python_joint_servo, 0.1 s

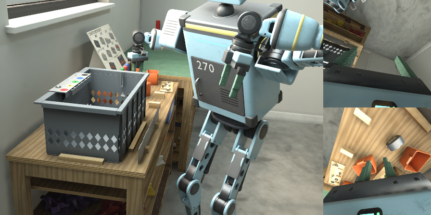R joints -50 24 80 119 73 -98 59, 1 -616 174, -1 1 -100, 100 -10 -1, 34. L joints 143 66 -99 132 -72 86 -152, 367 249 383, 16 -13 -98, 62 78 0, 110. Torso joints 459. Base. Camera 1253 840 703, -66 -66 -36, -72 69 5
right.servo_j([-0.870, 0.419, 1.392, 2.084, 1.275, -1.711, 1.038])
right.gripper.move(0.034)
left.servo_j([2.488, 1.146, -1.735, 2.300, -1.259, 1.498, -2.658])
left.gripper.move(0.110)
torso.move(0.459)
base.move(0.000, 0.000, 0.000)

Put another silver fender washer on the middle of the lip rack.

right.servo_j([-0.856, 0.351, 1.371, 1.994, 1.226, -1.662, 0.909])
left.servo_j([2.482, 1.145, -1.739, 2.300, -1.264, 1.494, -2.659])
torso.move(0.460)
